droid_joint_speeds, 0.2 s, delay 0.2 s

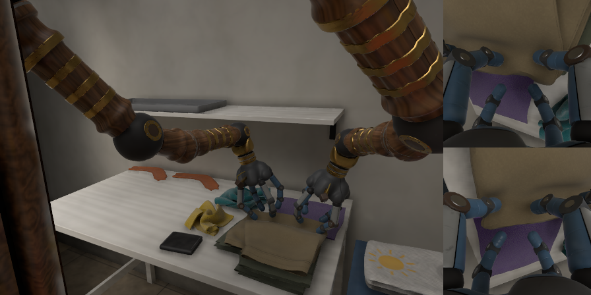R joints 45 51 -90 65 72 -64 -26, 742 -227 70, 5 34 -94, 70 65 28, 69, tips 0 -47 179, 42 0 179, 0 42 179, -42 0 179. L joints -38 35 40 57 -2 -81 -42, 743 -71 71, 5 -34 -94, -70 66 -28, 70, tips 0 48 179, 42 -1 179, 0 -42 179, -42 0 179. Torso joints 568. Base. Camera -162 -383 545, 85 45 -25, 46 -89 -3

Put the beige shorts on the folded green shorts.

[-0.01, 0.01, 0.01, 0.00, 0.01, -0.01, 0.00, 0.64, 0.000, 0.013, -0.001, 0.000, 0.000, 0.000, 0.000, 0.000, 0.000, 0.000, 0.000, 0.000, -0.08, 0.04, 0.18, 0.02, -0.10, -0.02, -0.07, 0.64, 0.000, -0.013, 0.001, 0.000, 0.000, 0.000, 0.000, 0.000, 0.000, 0.000, 0.000, 0.000, 0.001, 0.000, 0.000, 0.00]
